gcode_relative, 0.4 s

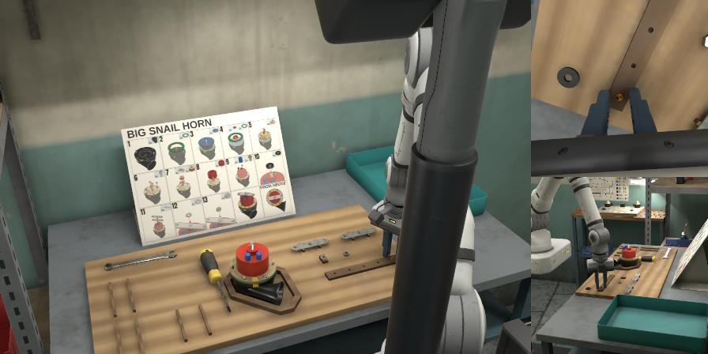R 473 -209 899, 0 1 -100, 88 47 0, 22. Base. Camera -400 420 1704, 82 -29 -50, -34 -94 -1

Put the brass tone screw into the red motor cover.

G91 G1 X0.2 Y0.2 Z0.4 A0.0 B0.0 C0.0 S10.7
